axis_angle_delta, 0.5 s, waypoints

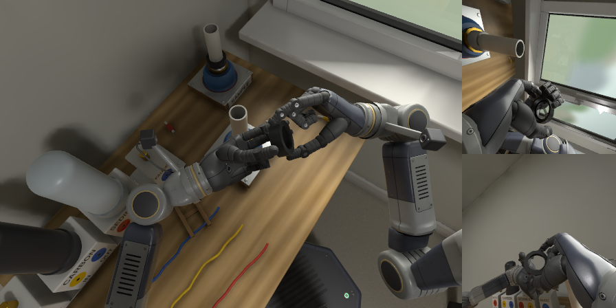R 359 -50 290, 0 99 -14, 66 10 74, 34, tips 15 13 124, 15 81 126, 7 44 63, -10 42 56, -22 41 51. L 364 -38 285, -44 -75 49, -46 66 60, 72, tips 14 -3 124, 24 -90 125, 6 -90 125, -10 -40 62, -22 -40 55. Base. Camera 226 90 654, 38 -13 -91, -49 -87 -9

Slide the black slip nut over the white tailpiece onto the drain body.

right position: -0.3 -0.5 0.7; gripper: 1.9; thumb: 0.1 1.1 -0.1; index: 0.1 -1.1 -0.1; middle: 0.0 0.0 0.0; ring: 0.0 0.2 -0.1; little: 0.0 0.1 0.0
left position: 1.2 2.4 -1.9; rotation: -0.35 -0.91 -0.21 0.1; gripper: 7.3; thumb: 0.0 0.0 0.0; index: 0.0 0.0 0.0; middle: 0.0 0.0 0.0; ring: 0.0 0.0 0.4; little: 0.1 0.2 0.2
base: 0.0 0.0 0.0
